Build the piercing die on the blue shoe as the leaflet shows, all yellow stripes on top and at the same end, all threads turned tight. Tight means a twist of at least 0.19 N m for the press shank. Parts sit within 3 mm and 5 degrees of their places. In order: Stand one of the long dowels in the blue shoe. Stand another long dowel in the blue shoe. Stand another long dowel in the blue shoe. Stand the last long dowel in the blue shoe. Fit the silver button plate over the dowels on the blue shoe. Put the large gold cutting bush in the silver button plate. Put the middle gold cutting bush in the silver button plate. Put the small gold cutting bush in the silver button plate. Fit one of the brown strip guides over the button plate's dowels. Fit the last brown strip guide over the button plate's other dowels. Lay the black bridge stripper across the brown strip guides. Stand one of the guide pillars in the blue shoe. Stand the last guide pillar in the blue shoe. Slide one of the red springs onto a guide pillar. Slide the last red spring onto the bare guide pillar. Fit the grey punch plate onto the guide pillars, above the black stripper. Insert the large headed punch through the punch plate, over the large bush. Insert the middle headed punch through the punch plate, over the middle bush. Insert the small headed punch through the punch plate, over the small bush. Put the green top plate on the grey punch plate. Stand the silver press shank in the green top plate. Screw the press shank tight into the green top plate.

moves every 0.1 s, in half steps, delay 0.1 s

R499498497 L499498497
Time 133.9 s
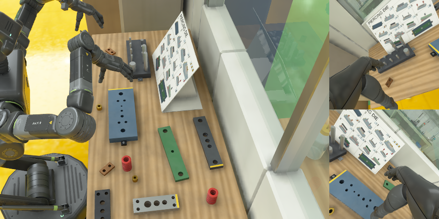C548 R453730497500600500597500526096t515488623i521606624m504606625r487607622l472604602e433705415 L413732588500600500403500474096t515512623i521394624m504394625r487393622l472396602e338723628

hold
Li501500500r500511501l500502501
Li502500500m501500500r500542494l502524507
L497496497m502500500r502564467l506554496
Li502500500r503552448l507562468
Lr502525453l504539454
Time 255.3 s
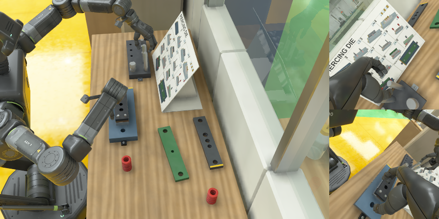C548 R447748470500600500483500599068t515505625i524588625m506588625r490540565l479539559e417718382 L480749570499600500403499526041t515481624i524425625m506425625r490460566l478461560e385714606

R483466441500584500500 L497498501
R484468443500580500500
R484470450500572500500
R486472457500564500500
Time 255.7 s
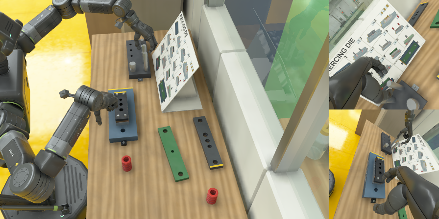C548 R444742458500600501538499592068t515505625i524588625m506588625r490540566l479539559e403721371 L480749570500600500403500526042t515482624i524425625m506425625r490460566l479461560e385715606

R487478464500552500500
R490480469499544502500
R492484476499536502500
R492486480500532500500
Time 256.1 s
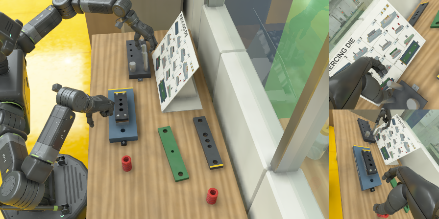C548 R442738452500600501566499575068t515505625i524588625m506588625r490540566l479539559e398722368 L480749571500600500403500526042t515482624i524425625m506425625r490460566l479461560e385715606

R491488482498526499500
R495488485498520499500
R496492492500510500500
R496496499500504500500
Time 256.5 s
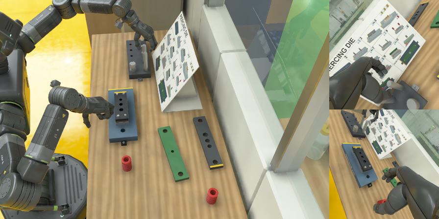C548 R442737449500600501576499564068t515505625i524588625m506588625r490540566l479539559e397723367 L480749570500600500403500526042t515482624i524425625m506425625r490460566l479461560e385715606

hold
hold
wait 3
R496498501 L496496501
R494498500
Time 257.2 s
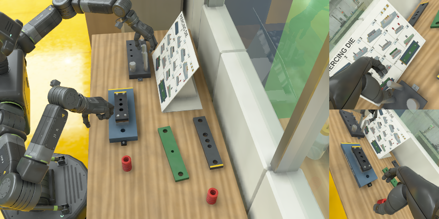C548 R441737449500600501577500564068t515505625i524588625m506588625r490540566l479539559e397723367 L480749570500600500403500526042t515482624i524425625m506425625r490460566l479461560e385714606

hold
hold
hold
L499508504t500497500i500503500m500503500
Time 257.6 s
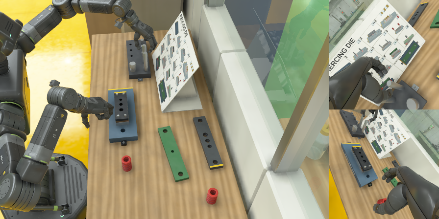C548 R441737448500600501577500564068t515505625i524588625m506588625r490540566l479539559e397723367 L479749570500600500403500526042t515482624i524425625m506425625r490460566l479461560e385714606

L498518506t500495500i500505500m500505500
L498530506m500505500
L499532504t500496500i500505500m500505500
L499530504t500496500i500505500m500505500
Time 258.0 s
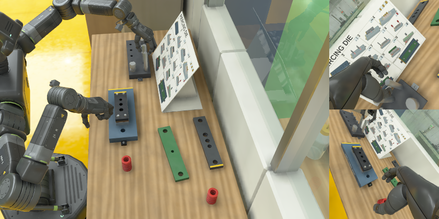C548 R441737448500600501577500564068t515505625i524588625m506588625r490540566l479539559e397723367 L479754571500600500403500526032t515477624i524430625m506430625r490460566l479461560e385717607

L497522501t500496500i500505500m500505500
L497512501t500496500i500505500m500506500
Lt500496500i500505500m500506500
Lt500496500i500505500m500506500
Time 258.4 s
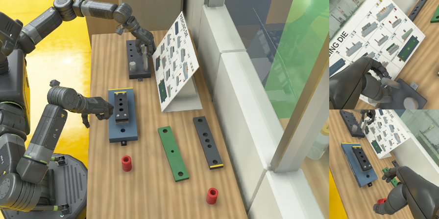C548 R441737448500600501577500564068t515505625i524588625m506588625r490540566l479539559e397723367 L480758571500600500403500526021t515473624i524436625m506437626r490460566l479461560e384719608

Lt500496500i500505500m500506500
Lt500496500i500505500m500506500
Lt499500500i500505500m500501500
Lt500495499i500502499m500503498
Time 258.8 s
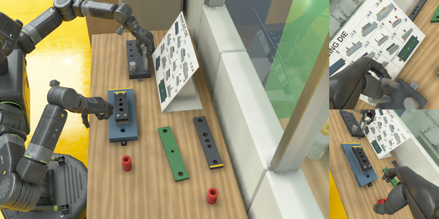C548 R441737448500600501577500564068t515505625i524588625m506588625r490540566l479539559e397723367 L480758571500600500403500526015t515471625i524441626m506442626r490460566l479461560e384719608

Lt501485495i499505497m499507496r500499498l500500498
Lt502476492i498509496m499511495r500500497
Lt502481494i498508497m499509496l501500497
Lr500500497
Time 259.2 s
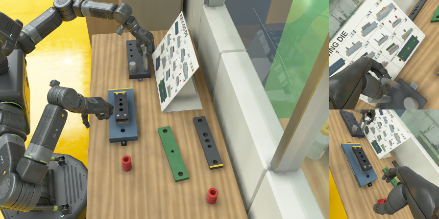C548 R441737448500600501577500564068t515505625i524588625m506588625r490540566l479539559e397723367 L480758571500600500403500526011t515468624i524441625m506442625r490460564l479461558e384719608

Li498509497m500509496r500500497l501500497
Lr500500497
L498484499t501482494r500500497l500500498
L498464499t501481494m500510496r500500497l500500498
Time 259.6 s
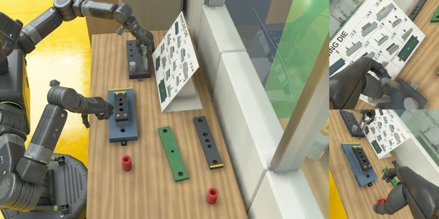C548 R441737448500600501577500564068t515505625i524588625m506588625r490540566l479539559e397723367 L479758572499600500403499526012t516469624i523441625m506442625r490460561l479460555e384719608

L493442491t501480493i498510496m499510495l500500498
L480428474t502477492i498511496m499512494r500499497l500499498e494462492
L462436446t502475491i498512496l500499498e490458492
L444456419e484460497
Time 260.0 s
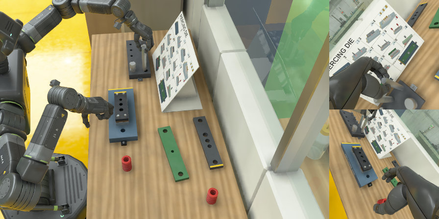C548 R441737449500600501577499564068t515505625i524588625m506588625r490540566l479539559e396722367 L476745566500600500403500526011t516468624i523441625m506443625r490459557l479460552e383712606

L433484402i498513495r499499499l500499499
L431488395
L430496397500500500500
L432500399r500498499
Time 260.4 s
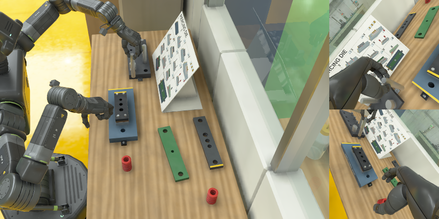C548 R441737448500600501577500564068t515505625i524588625m506588625r490540566l479539559e397723367 L463744545500600500403500526011t516468624i524441625m506443625r490459556l478459551e382707605

L438504412e507476481
L450512431e507478481
L467516454
L481522474
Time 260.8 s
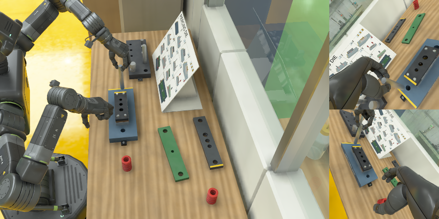C548 R441737448500600501577500564068t515505625i524588625m506588625r490540566l479539559e397723367 L453747530500600501403500526011t516468624i524441625m506443625r490457556l478459551e383703602

L489518490
L494510498
hold
hold
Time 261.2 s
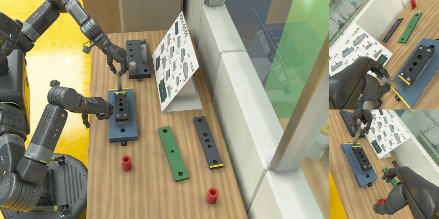C548 R441737448500600501577500564068t515505625i524588625m506588625r490540566l479539559e397723367 L452750529500600500403500526011t516468624i524441625m506443625r490457556l478459551e384704601

hold
L497494503
L498494506499500497500
L497496508
L496500505
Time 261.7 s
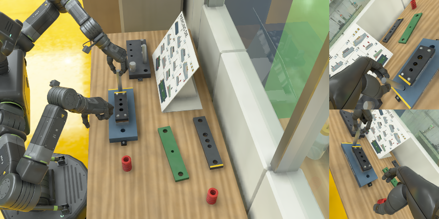C548 R441737448500600501577500564068t515505625i524588625m506588625r490540566l479539559e397723367 L452750529501600500403501526011t516468624i524441625m506443625r490457556l478459551e383704602

L497502501
L498504499
L497506501
L497508501
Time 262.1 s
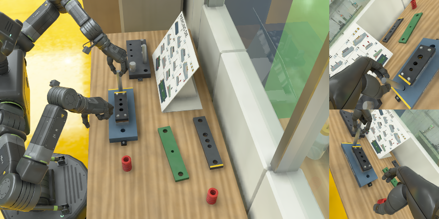C548 R441737448500600501577500564068t515505625i524588625m506588625r490540566l479539559e397723367 L452751529501600500403501526011t516468624i524441625m506443625r490457556l478459551e384705602

L497506503
L497506501
L497506501
L496506501
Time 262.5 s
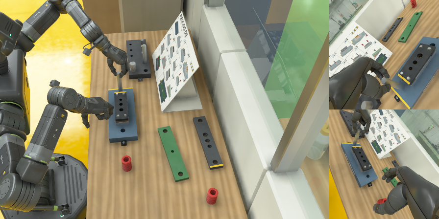C548 R441737448500600501577500564068t515505625i524588625m506588625r490540566l479539559e397723367 L452753529501600500403501526011t515468624i524441625m506443625r490457556l478459551e384706602

L496506501
L497506501
L499506502
L497506501
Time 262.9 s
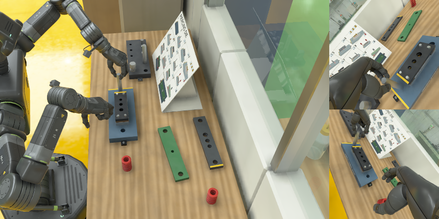C548 R441737448500600501577500564068t515505625i524588625m506588625r490540566l479539559e397723367 L452756529501600500403501526011t515468624i524441625m506443625r490457556l478459551e384707603

L497506501
L497506501
hold
L497500501
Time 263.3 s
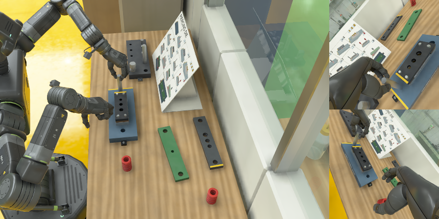C548 R441737448500600501577500564068t515505625i524588625m506588625r490540566l479539559e397723367 L452757529501600500403501526011t515468624i524441625m506443625r490457556l478459551e385708603

hold
hold
R488492479500504500500 L497498501t501482493i498510496m500509496
R476486453500510500500 L497494501t500494498i499503499m500503499
R465480426500516500500 L497472501t500501500i500499500m500499500
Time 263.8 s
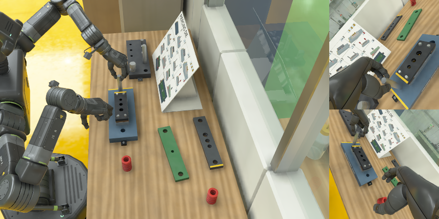C548 R440736446500600501578500563068t515505625i524588625m506588625r490540566l479539559e396723366 L452758529501600500403501526011t515468624i524441625m506442626r490457556l478459551e385708603

R460476416498518499500 L500450506t500501500i500498500
R461478418498516499500 L513438536t500501500i500498500m500498500e480482508
R466482433497512501500 L529448574t500503500i500496500m500495500r500501501l500501501e474496520
R476486453497510501500 L545466607t500508500i500491500m500489500r500501502l500501504e472516532
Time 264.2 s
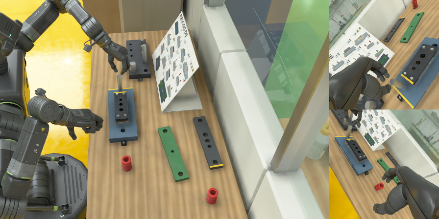C548 R432732427500600501585499553068t515505625i524588625m506588625r490540566l479539559e385734361 L455747536501600500403501526016t515470624i524439625m506440626r490457556l478459551e381705605

R483488469497508501500 L554480623499500502500t500513500i500486500m500485500r500502506l500501503e479526531
R491492484 L558490631t500509500r500501504l501501506e485526524
L555494626r500502504e495524515
L555496626r500502503l501501504e499520510
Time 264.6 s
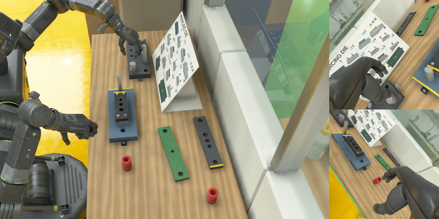C548 R430731423500600500587500550068t515505625i524588625m506588625r490540566l479539559e383736360 L466745561500600500403500526041t515481624i524425625m506425626r490459561l479460557e378710610

L553498621r500501503l500500502
L544502605
R497500501 L533514580500500500500r500500502l500500501
L521520550r500500502
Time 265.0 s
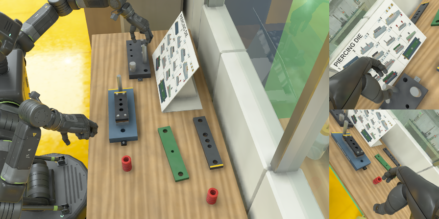C548 R430731423500600500587500550068t515505625i524588625m506588625r490540566l479539559e383735360 L476746583500600499403500526042t515482624i524425625m506425626r490461564l478461559e380715610

L510524527
L502516511r500499501
hold
hold
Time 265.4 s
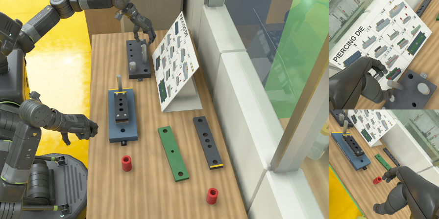C548 R430731423500600500587500550068t515505625i524588625m506588625r490540566l479539559e383735360 L478749586500600499403500526042t515482624i524425625m506425626r490460566l478461560e380717610

hold
L498508499t500497500i500503500m500504499
L498518499503500499500t500495500i500505500m500506499
L497528501i500505500
L497530501t500496500i500505500m500505500
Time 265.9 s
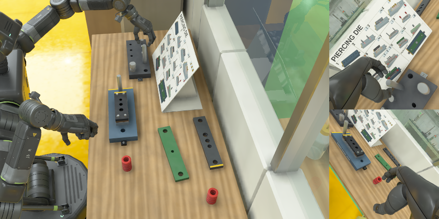C548 R430731423500600500587500550068t515505625i524588625m506588625r490540566l479539559e383735360 L478753586500600501403500526033t515478624i524429625m506430625r490460566l478461560e380718611

L497528501t500496500i500505500m500504500
L497522501t500496500i500505500m500504500
L497510501t500496500i500505500m500504500
L497502501t500496500i500505500m500504500
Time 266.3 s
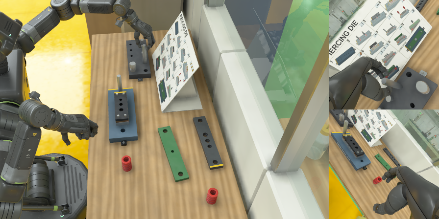C548 R430731423500600500587500550068t515505625i524588625m506588625r490540566l479539559e383735360 L478758586500600501403500526024t515474624i524435625m506435625r490460566l478461560e380721612

Lt500496500i500505500m500504500
Lt500495500i500505500m500504500
Lt500496500i500505500m500504500
Lt499495500i500506500m500504500
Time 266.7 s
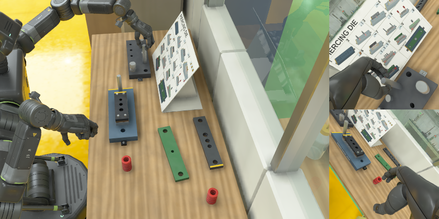C548 R430731423500600500587500550068t515505625i524588625m506588625r490540566l479539559e383735360 L478758586500600501403500526015t516470625i524440626m506439625r490460566l478461560e380721612

Lt500498500i499501500m500501500
Lt501489497i499505498m500504498r500500499l501500499
Lt502479492i498508496m500508496r500500497l501500497
Lt503474489i498512495m499511494
Lr500500497
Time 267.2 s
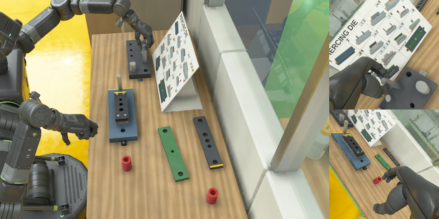C548 R430731423500600500587500550068t515505625i524588625m506588625r490540566l479539559e383735360 L478758586500600501403500526011t516467624i524442625m506440625r490460564l479461558e380721612

Lt502475490i497514495m499513494r500500497l501500497
Lt502476491
L497484501r500500497
L497462501i497513495r500500497l500500498e505480493
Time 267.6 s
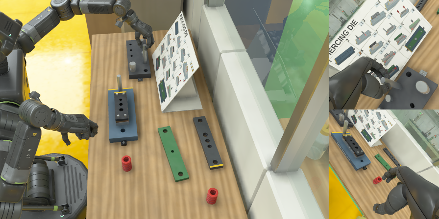C548 R430731423500600500587500550068t515505625i524588625m506588625r490540566l479539559e383735360 L478758586500600501403500526010t515466624i524442625m505440625r490460561l479461555e380721612

L496438488e504468489
L491424465500504500500e508460484
L485428429500510500500r500499498l500499498
L480446395500514500500
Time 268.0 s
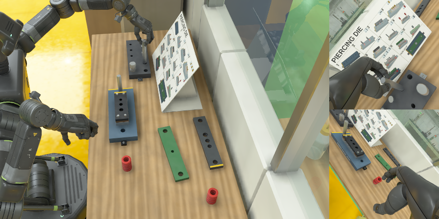C548 R430731423500600499587500550068t515505625i524588625m506588625r490540566l479539559e383735360 L477746582500600500404500528010t515467624i524443625m506440625r491460558l479461553e381714609

L478468378500516500500
L478476369500518500500r499499499l500499499e524476468
L478478371500518500500e525474464
L476478371498516499500e527474461
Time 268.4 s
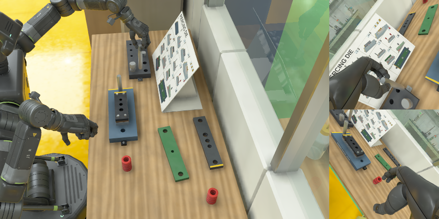C548 R430731423500600500587501550068t515505625i524588625m506588625r490540566l479539559e383735360 L473740557500600501408500539010t515466624i525443625m506440625r490459557l479459551e385709603

L474476370497516501500r500498499l500499500e531476454
L475480372499516502500e534476446
L476478371500518500500e533476442
L476480371498518499500e536476434
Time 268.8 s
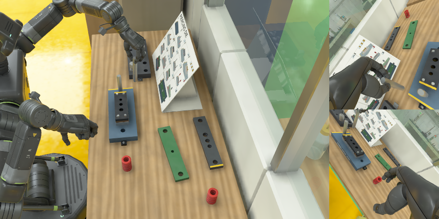C548 R430731423500600500587500550068t515505625i524588625m506588625r490540566l479539559e383735360 L469737530500600500413500549010t515466624i525443625m506440625r490457556l478458551e392704592

L475478372498516499500e533478431
L475478372498516499500e534478421
L475482372500516500500e532482416
L475484372500516500500e529486413
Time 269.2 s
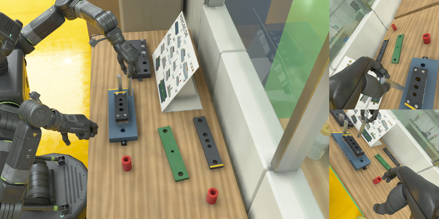C548 R430731423500600499587500550068t515505625i524588625m506588625r490540566l479539559e383735360 L464733503500600500419500559010t515466624i525443625m506440625r490457556l478458551e399700577

L476500377498516499500e529494413
L479528386498516499500e525506424
L484552414498512499500
L489564447500508500500
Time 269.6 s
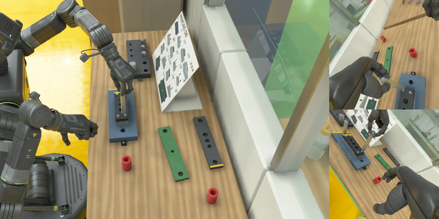C548 R430731423500600500587500550068t515505625i524588625m506588625r490540566l479539559e383735360 L460737478499600500427499568010t515466624i525443625m506440625r490457556l478458551e404700561

L493558478498504499500
L496546494499504497500
L496526501
L495510502500500500500
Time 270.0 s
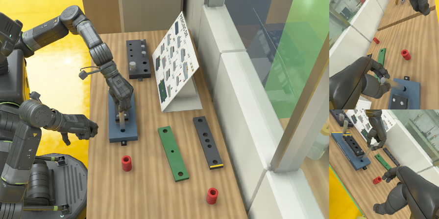C548 R430731423500600499587500550068t515505625i524588625m506588625r490540566l479539559e383735360 L459748473500600500429500570010t515466624i525443625m506440625r490457556l478458551e407705561

hold
hold
hold
hold
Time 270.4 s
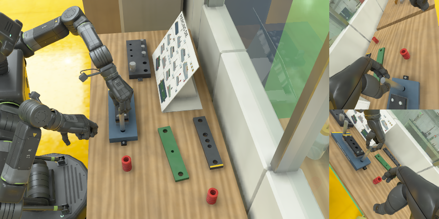C548 R430731423500600500587500550068t515505625i524588625m506588625r490540566l479539559e383735360 L459749473500600500429500570010t515466624i525443625m506440625r490457556l478458551e407705561

L496498505498500495500
L491500507496500492500
L492502506
L495502502
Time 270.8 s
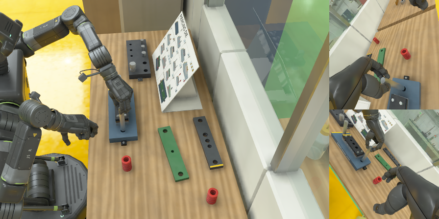C548 R430731423500600500587500550068t515505625i524588625m506588625r490540566l479539559e383735360 L458750474503600498429503570010t515466624i525443625m506440625r490457556l478458551e406705563

L497504501
L497504501
L497504501
L497504503
